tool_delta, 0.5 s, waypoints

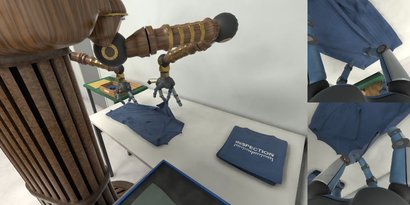R 48 503 981, 0 100 0, 70 0 71, 0, tips 0 -8 181, 115 0 177, 0 11 180, -127 0 173. L -279 575 1150, 4 100 3, -70 5 -71, 36, tips 0 28 179, 146 0 157, 0 -28 179, -146 0 158. Base. Camera 694, -4 47 88, 100 8 0

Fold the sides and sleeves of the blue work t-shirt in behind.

R500495500500500500500t500527481i501500500m500463473r497500498 L500500500500500500499t500500499i500500500m500500500r500500501 B500500500
